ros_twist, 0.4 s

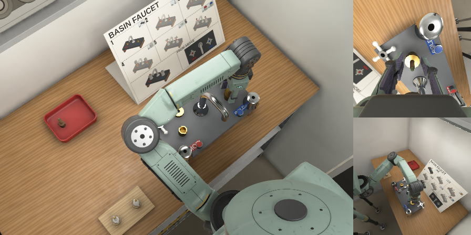R 533 -290 113, 0 0 -100, -87 49 0, 43. Base. Camera 222 269 1328, 27 -28 -92, -64 -77 5

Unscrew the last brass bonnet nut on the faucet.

twist: {linear: {x: 0.000, y: 0.000, z: 0.000}, angular: {x: 0.00, y: 0.00, z: -1.63}}
gripper: {position: 0.043}
cmd_vel: {linear: {x: 0.000, y: 0.000}, angular: {z: 0.000}}
